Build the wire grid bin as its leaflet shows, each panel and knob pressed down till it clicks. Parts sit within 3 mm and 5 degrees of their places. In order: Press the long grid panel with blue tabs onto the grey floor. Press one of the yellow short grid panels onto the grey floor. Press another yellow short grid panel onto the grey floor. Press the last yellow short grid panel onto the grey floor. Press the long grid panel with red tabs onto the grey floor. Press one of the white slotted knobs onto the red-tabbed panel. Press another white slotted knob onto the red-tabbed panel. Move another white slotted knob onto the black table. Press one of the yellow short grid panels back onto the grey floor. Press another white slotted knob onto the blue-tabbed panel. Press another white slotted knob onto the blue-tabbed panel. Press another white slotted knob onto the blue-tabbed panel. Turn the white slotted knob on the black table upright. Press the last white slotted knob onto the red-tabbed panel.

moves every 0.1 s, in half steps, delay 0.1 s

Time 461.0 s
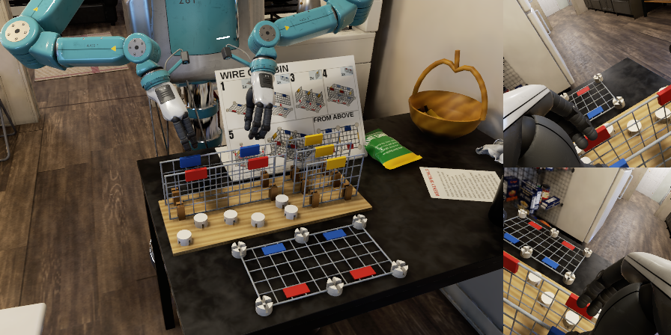C533 R466624470526596509535500406030t515524624i521569625m504570625e372578501 L502624483474596491465500594030t515476624i521431625m504431625e568564548

Re498512493 Le506510496
Re499516491 Le506512494
Re499516491 Le506514494
R500498500e500520489 L500498500e507516492
Re498524487 Le508518490
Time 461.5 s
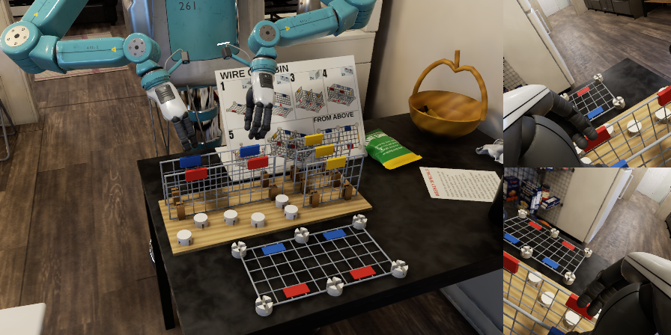C533 R466624470526596510535500406030t515524624i521569625m504570625e372581499 L502624483474596490465500594030t515476624i521431625m504431625e569567547

Re500526483 Le509522488
Re500528481 Le509524488
Re502530482 Le509524486
Re502530482 Le509524486
Re503530480 Le507524486
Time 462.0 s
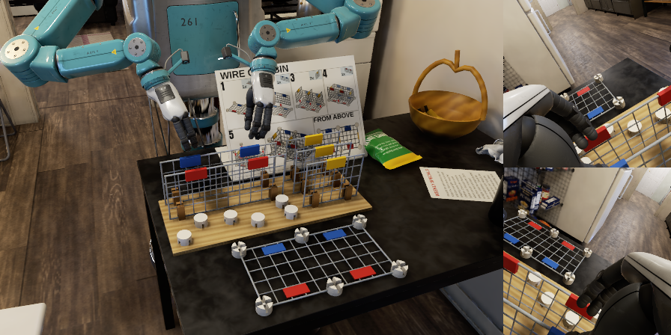C533 R466624470526596509535500406030t515524624i521569625m504570625e372588495 L502624483474596490465500594030t515476624i521431625m504431625e571572544

Re506530479 Le508524484
Re506532479 Le506526483
Re508530477 Le506526483
Re508530477 Le506524483
Re508530477 Le507524481
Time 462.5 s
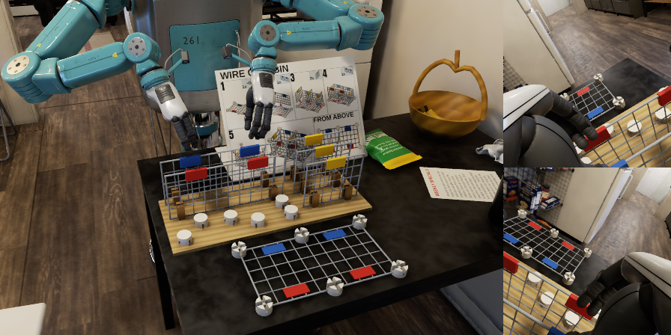C533 R466624470526596509535500406030t515524624i521569625m504570625e374596490 L502624483474596490465500594030t515476624i521431625m504431625e573579540

R500500500e511530476 Le505524481
Re511528476 Le505522481
Re509522480 L498502499e504518484
R500502500e508518484 L500502500e502514488
Re507514488 Le502512490
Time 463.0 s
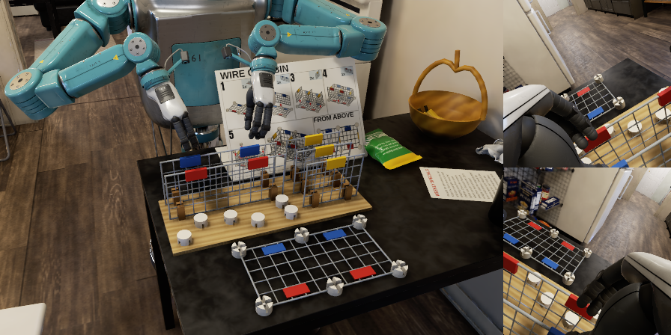C533 R466624470526596509534500406030t515524624i521569625m504570625e376604484 L502624483474596490465500594030t515476624i521431625m504431625e575585536

hold
Re505508493 Le499506496
hold
hold
hold
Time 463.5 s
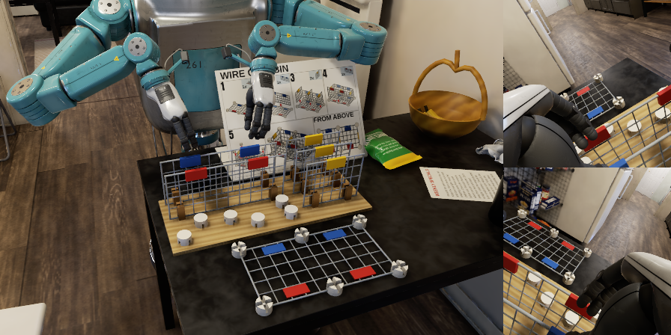C533 R466624470526596509535500406030t515524624i521569625m504570625e377606482 L502624483474596491465500594030t515476624i521431625m504431625e575587534

hold
hold
L500502500
R500508500503500499500 L498508499503500497500
R498522499506498494500 L498522499507502492500
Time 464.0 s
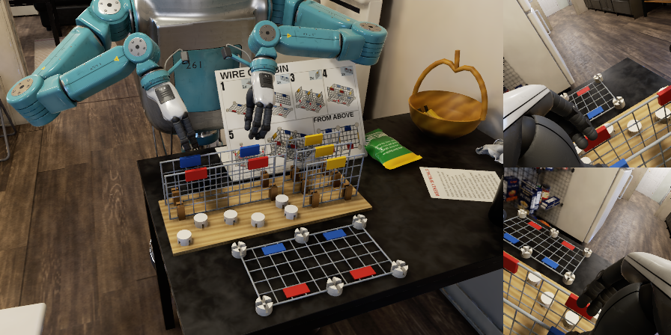C533 R466624470526596510535500406030t515524624i521569625m504570625e377606482 L502624483474596491465500594030t515476624i521431625m504431625e575587534

R497532497510498489500 L496530499510502489500
R497532497510498489500 L496532501510502489500
R498524499510498491500 L496522499507502492500
R500512500 L500512500504500495500
L500504500
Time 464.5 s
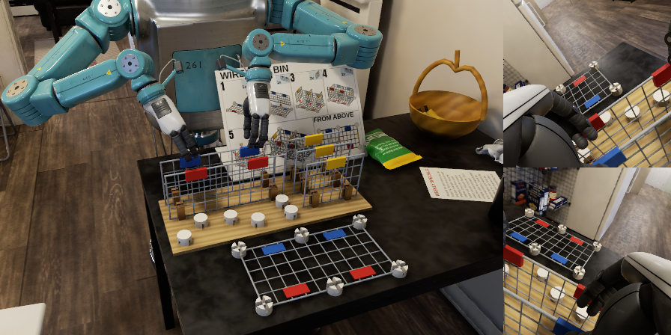C533 R466631470533593518536505407030t515524624i521569625m504570625e371608487 L501631483482598498466495594030t515476624i521431625m504431625e572588531

hold
hold
R500508500t500505500i500495500m500496500 L500508500t500494500i500505500m500505500
R498518499 L498516499502500501500
R498524499i500495500m500496500 L500522500i500505500m500505500
R498526499t500504500i500495500m500496500 L500524500t500495500i500505500m500506500
